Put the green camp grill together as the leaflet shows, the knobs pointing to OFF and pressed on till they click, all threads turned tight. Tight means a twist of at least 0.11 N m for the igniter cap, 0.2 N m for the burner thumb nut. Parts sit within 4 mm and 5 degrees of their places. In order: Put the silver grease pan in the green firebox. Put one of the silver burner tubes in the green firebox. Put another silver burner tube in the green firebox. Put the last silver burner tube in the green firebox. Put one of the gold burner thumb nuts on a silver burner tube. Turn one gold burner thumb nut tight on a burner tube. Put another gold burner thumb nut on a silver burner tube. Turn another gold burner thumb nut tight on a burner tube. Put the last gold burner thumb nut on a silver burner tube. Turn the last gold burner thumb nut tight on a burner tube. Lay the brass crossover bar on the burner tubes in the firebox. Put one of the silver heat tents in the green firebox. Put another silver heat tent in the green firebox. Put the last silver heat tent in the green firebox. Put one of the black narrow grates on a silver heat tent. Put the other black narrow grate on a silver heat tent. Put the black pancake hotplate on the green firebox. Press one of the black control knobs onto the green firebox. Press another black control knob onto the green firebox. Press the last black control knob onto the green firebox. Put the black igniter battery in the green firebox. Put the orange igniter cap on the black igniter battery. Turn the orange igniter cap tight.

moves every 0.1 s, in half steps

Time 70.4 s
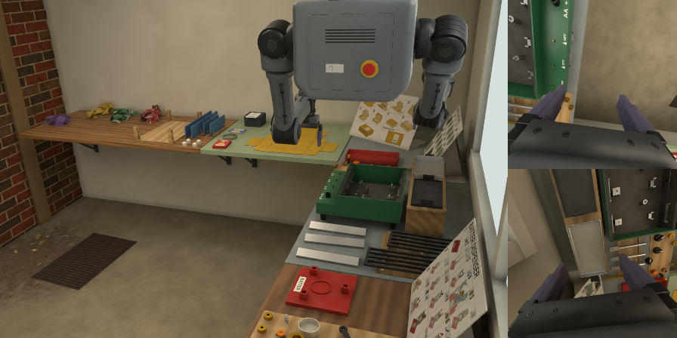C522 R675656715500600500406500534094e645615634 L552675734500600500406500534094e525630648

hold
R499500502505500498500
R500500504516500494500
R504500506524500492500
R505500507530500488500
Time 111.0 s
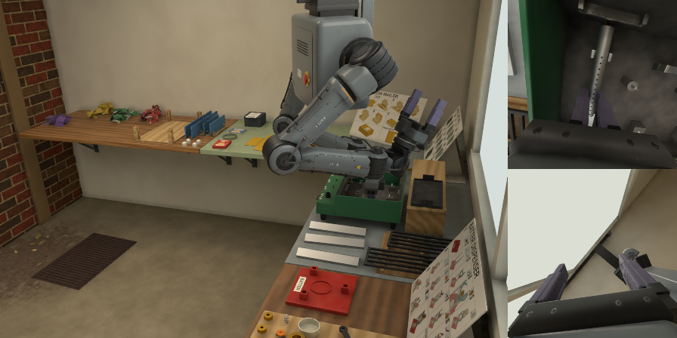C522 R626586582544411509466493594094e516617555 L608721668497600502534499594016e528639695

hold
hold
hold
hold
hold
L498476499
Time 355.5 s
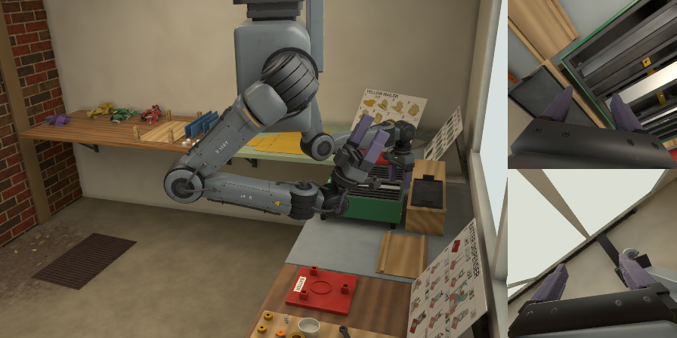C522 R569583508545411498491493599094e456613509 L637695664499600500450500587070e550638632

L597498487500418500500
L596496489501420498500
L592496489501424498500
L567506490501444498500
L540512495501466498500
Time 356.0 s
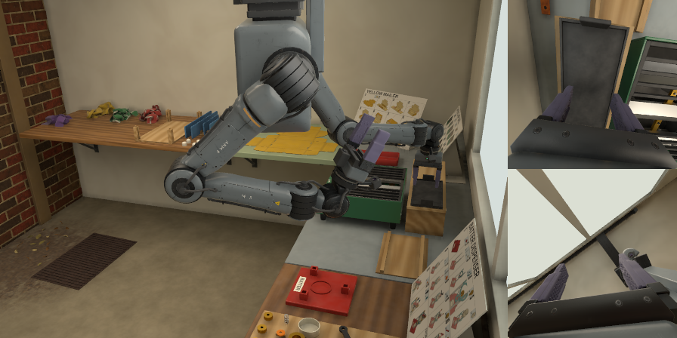C522 R569583508545411498491493599094e456613509 L659695662500600500409500541070e574628634

L516514499500484500500
L507510499
hold
hold
hold
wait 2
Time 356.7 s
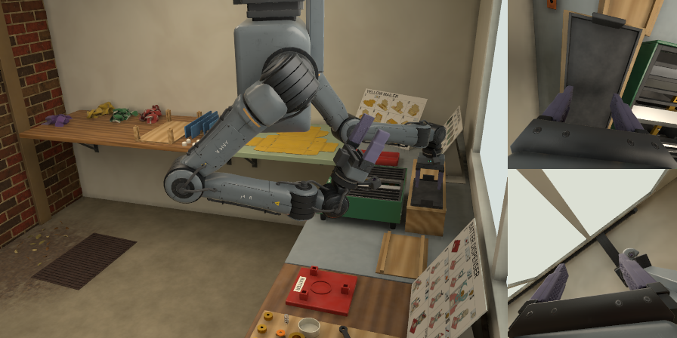C522 R569583508545411498491493599094e456613509 L661698662500600500406500534070e577626634

L500504500
L500508500
L499510502
L501510503
L502510501498502499500
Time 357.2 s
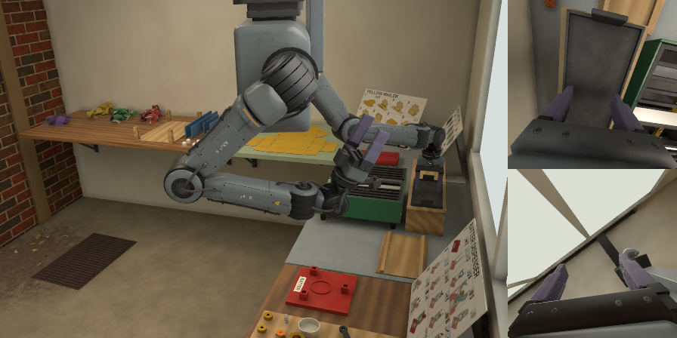C522 R569583508545411498491493599094e456613509 L661700662500600500406500535070e577626634

L502510501
L500510500
L500510500
L500512500
L499512502
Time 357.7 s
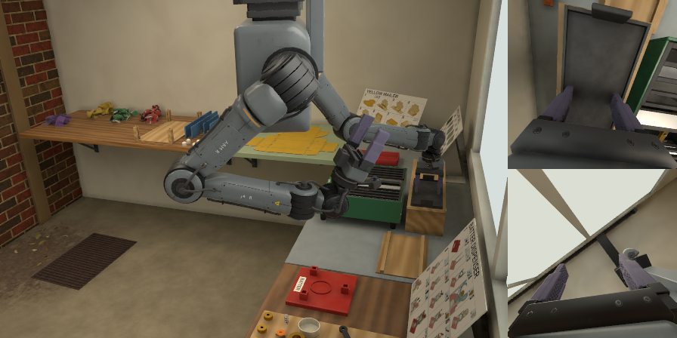C522 R569583508545411498491493599094e456613509 L661703662500600499406500535070e578625634

L499510502
L500510500
L500500500
hold
hold
hold
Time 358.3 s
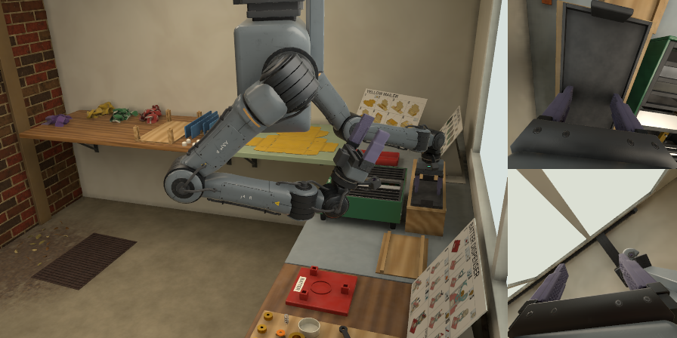C522 R569583508545411498491493599094e456613509 L661704662500600499406500535070e579625634

hold
hold
L500500500501500498517
hold
hold
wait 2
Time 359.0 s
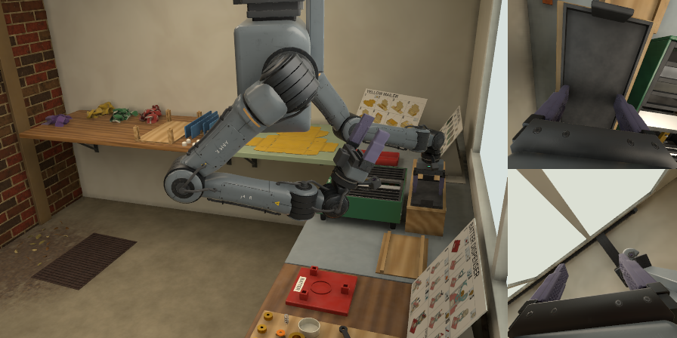C522 R569583508545411498491493599094e456613509 L661703662501600500406501535083e578625634

hold
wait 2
L494480504500502500511
L486464511500510500500
L468462529500536500500
L448472548500562500500
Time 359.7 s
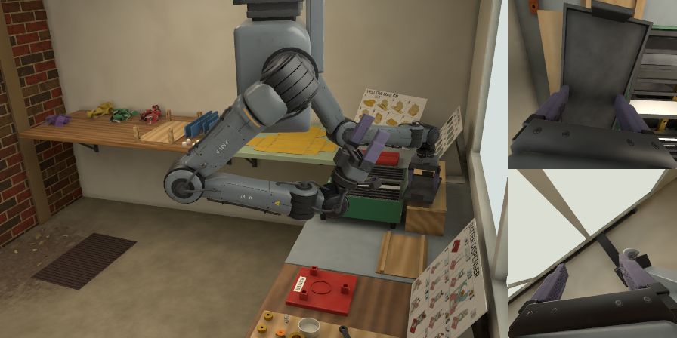C522 R569583508545411498491493599094e456613509 L655699666500600499415500553083e573629635

L430484557500574500500
L427488558501576498500
L428488556501574498500
L426490557500572500500
L426490557502572501500
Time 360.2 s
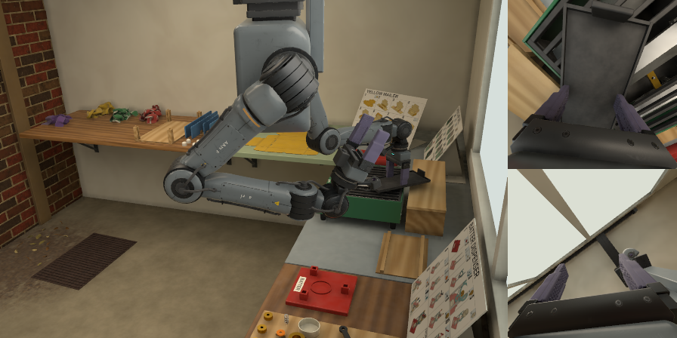C522 R569583508545411498491493599094e456613509 L634698681500600499474501597083e556636638

L427488558502574501500
L428488556500572500500
L433492552500566500500
L453500537502546501500
L474506521502524501500
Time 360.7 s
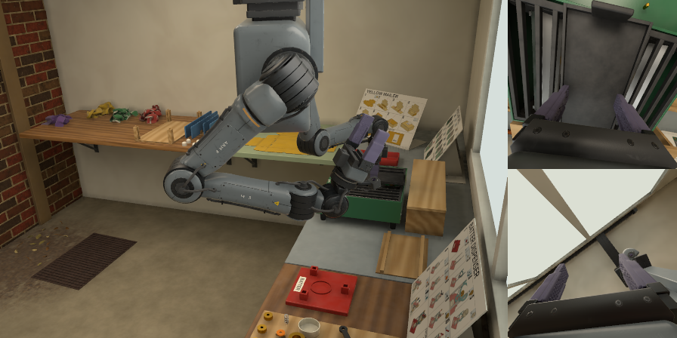C522 R569583508545411498491493599094e456613509 L616698694500600500532500595083e548638640

L493506510500508500500
L500502504
L502496501
L502494501
L502494501500500500500
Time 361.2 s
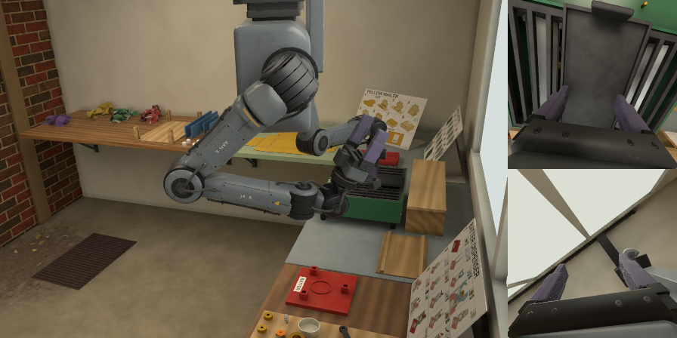C522 R569583508545411498491493599094e456613509 L616700694500600500534500594083e547638641

hold
hold
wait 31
L503494504499502502500
L504498506
L505500504
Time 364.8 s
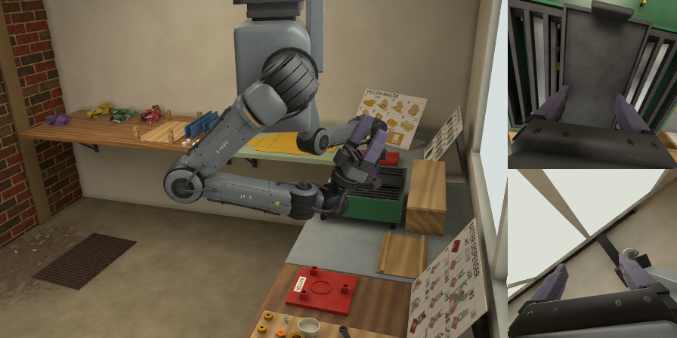C522 R569583508545411498491493599094e456613509 L616701695499600500535501594083e548637642

L504502502
L502502501
L501502503
L500500504
L501500503
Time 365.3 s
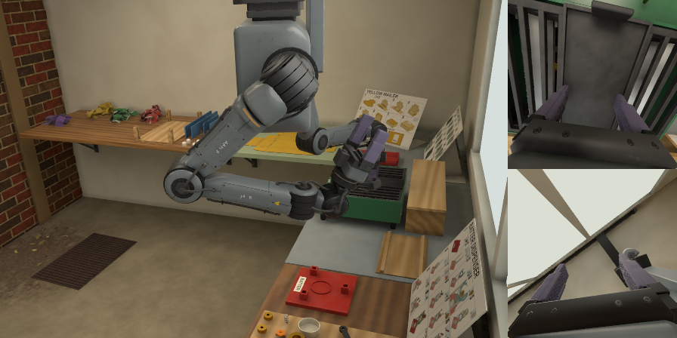C522 R569583508545411498491493599094e456613509 L616703695499600500535501594083e547637643

L502502501
L502502501
hold
L502496501500500500500
hold
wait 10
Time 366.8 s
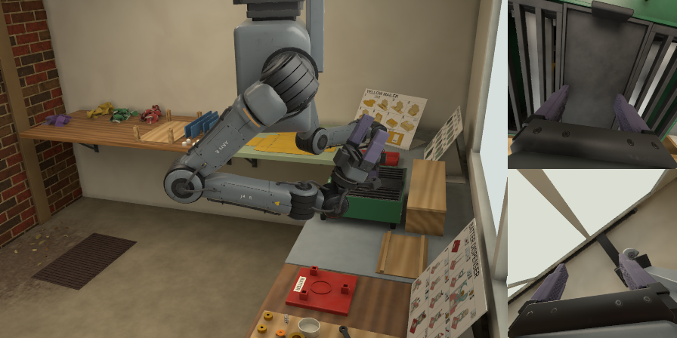C522 R569583508545411498491493599094e456613509 L616704695499600499535501594083e547637643

hold
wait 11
L502496501500500500490
hold
hold
hold
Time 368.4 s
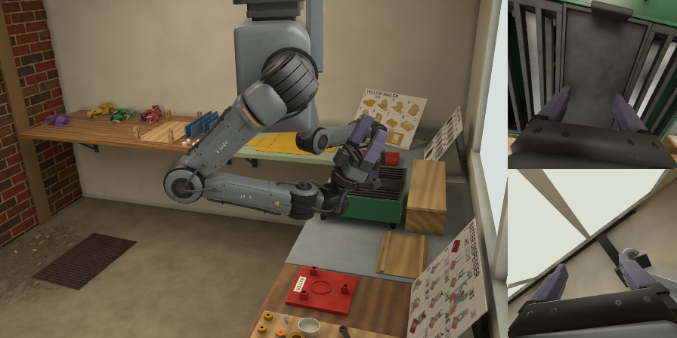C522 R569583508545411498491493599094e456613509 L617704695500600499535501594073e547637643

hold
L496502498
hold
hold
L500498500
L500488500
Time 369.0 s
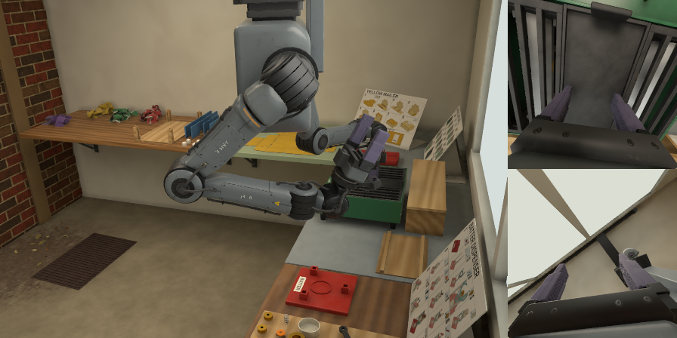C522 R569583508545411498491493599094e456613509 L616704695499600499535501594073e547637643

L500480500
L500478500
L500480500
L500488500
hold
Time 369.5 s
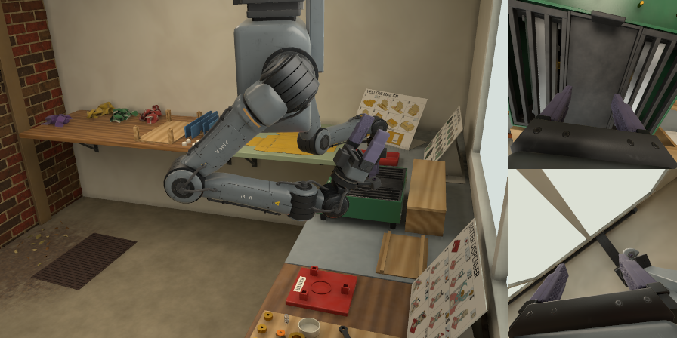C522 R569583508545411498491493599094e456613509 L616699695499600499535501594073e548637641

hold
hold
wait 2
B498505500
B494514500
B490525500
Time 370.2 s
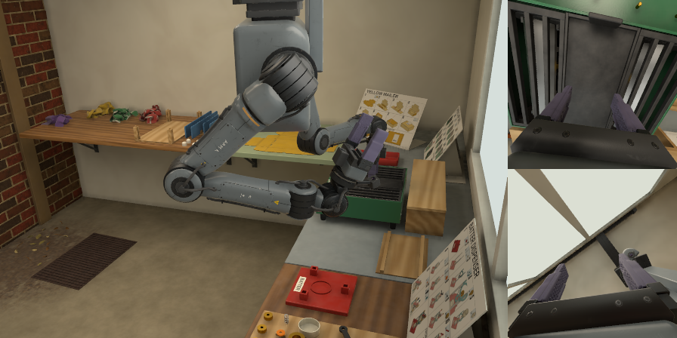C522 R568583510545411498491493599094e455613512 L616699697499600499535501594073e547637644

B487535500
B483543500
B480549500
B478554500
B477558501
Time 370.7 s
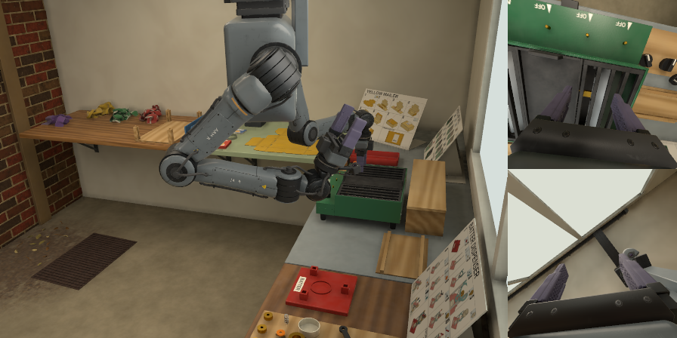C522 R560583536545411498490493599094e447613537 L608699723499600499535501594073e540637669

B477560501
B477560500
B477559500
B478555500
B480550500
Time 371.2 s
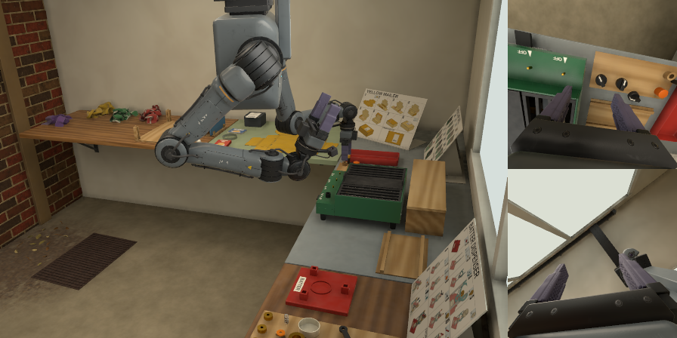C522 R551583570545411498490492599094e438613571 L598699758499600499535501594073e530637703

B483543500
B486536500
B489527500
B493517500
hold
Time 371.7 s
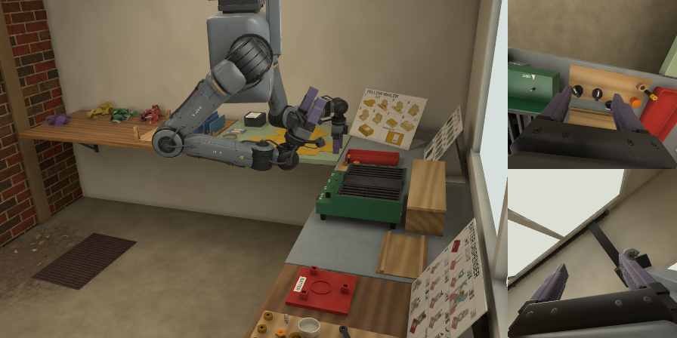C522 R545583589545411497490492599094e432613590 L592699777499600499535501594073e525637722

hold
hold
hold
hold
hold
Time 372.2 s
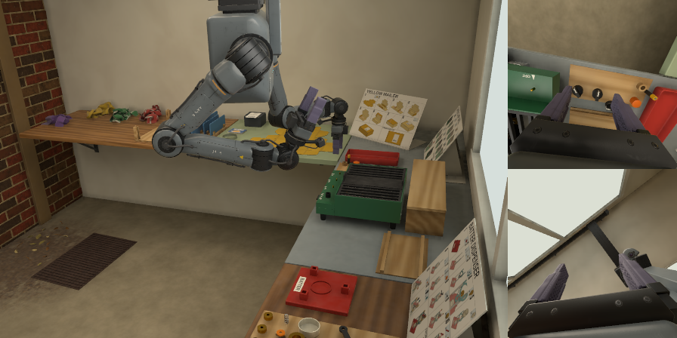C522 R545583588545411498490493599094e432613590 L593699776499600499535501594073e525637722

L507508490500488500461
L514518480500476500500
L521528470500464500500
L525534466500456500500
L527538462503452499500
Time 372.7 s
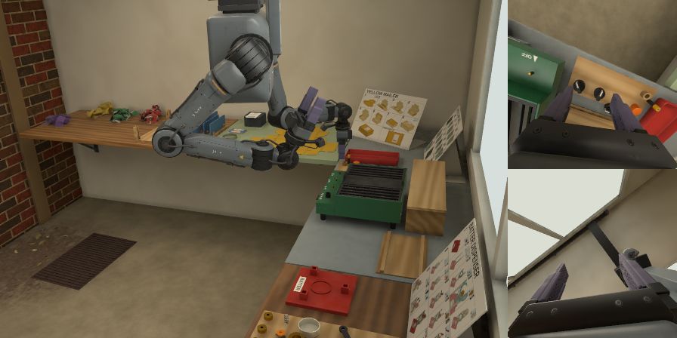C522 R545583588545411498490493599094e432613590 L597705770499600499509501600062e524638721

L527540462503450499500
L523546467500456500500
L521550475501466498500
L513548486501482498500
L504540495
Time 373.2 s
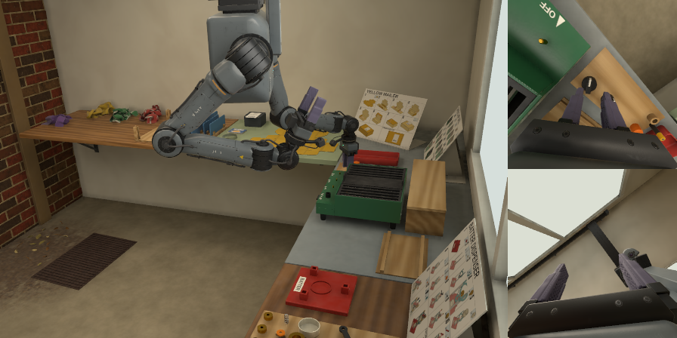C522 R545583588545411498490493599094e432613590 L603718762500600500474500597034e527637721

L502524501
L500512500500500500500
hold
hold
hold
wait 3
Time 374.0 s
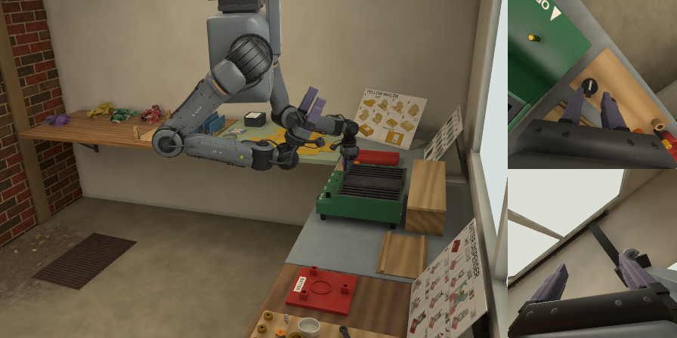C522 R545583588545411498490493599094e432613590 L603721762500600500474500597034e528637721

hold
L501500498
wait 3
L500518500
L500536500
L500540500
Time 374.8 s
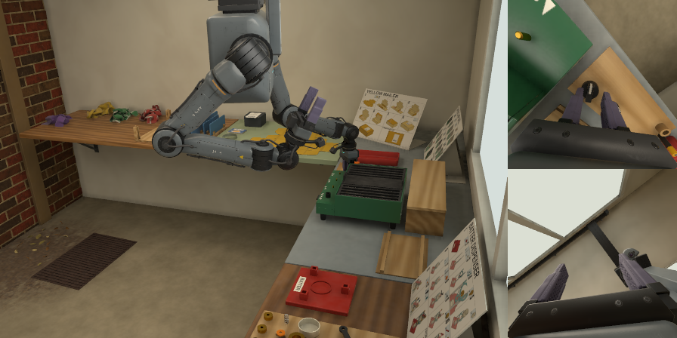C522 R545583588545411498490493599094e432613590 L603726762500600500474500597034e529636722

L503534499
L501520498
L500506500
hold
hold
L500500500500502500466
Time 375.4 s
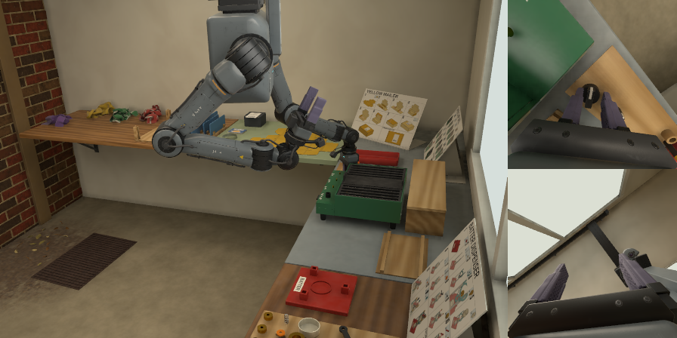C522 R545583588545411498490493599094e432613590 L603730762500600500474500597034e532635724

hold
hold
hold
hold
hold
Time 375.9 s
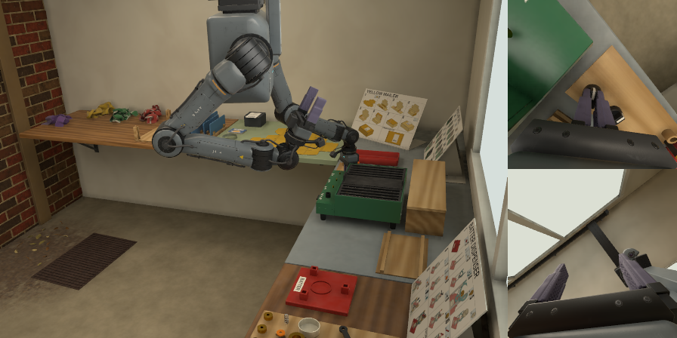C522 R545583588545411498490493599094e432613590 L603730762500600500475500597011e532635724

hold
hold
L500478500
L500452500
L500428500
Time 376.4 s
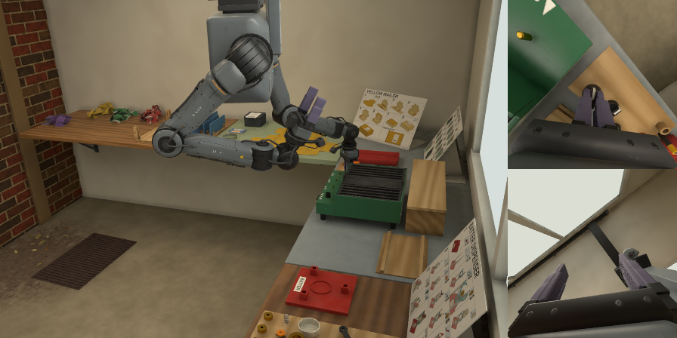C522 R545583588545411498490493599094e432613590 L603723762500600500475500597011e529636722

L500412500
L497402496
L493404488
L483418465499508502500
L473438440499518502500
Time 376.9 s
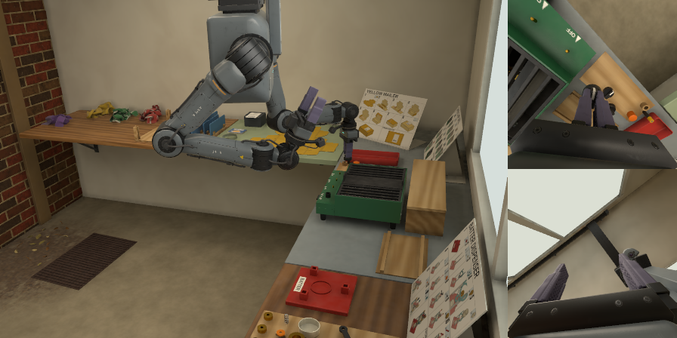C522 R545583588545411498490493599094e432613590 L601698757500600500479500598011e523639714

L463466420500526500500
L459490411498528499500
L456502408497528501500
L458504408499528502500
L458504408500528500500
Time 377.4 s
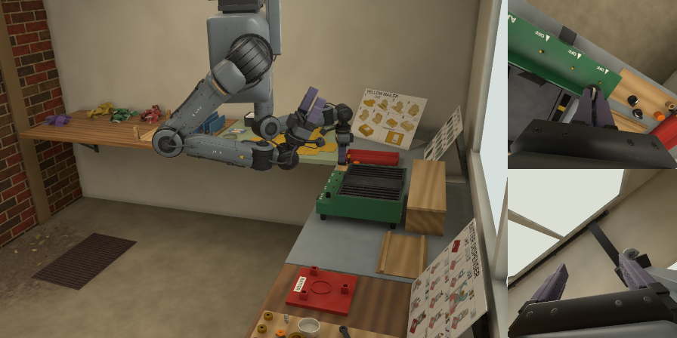C522 R545583588545411498490493599094e432613590 L589695732500600500505500600011e507641701

L458504408500528500500
L458504408498528499500
L459506411498528499500
L462518417499526502500
L470530430499522502500
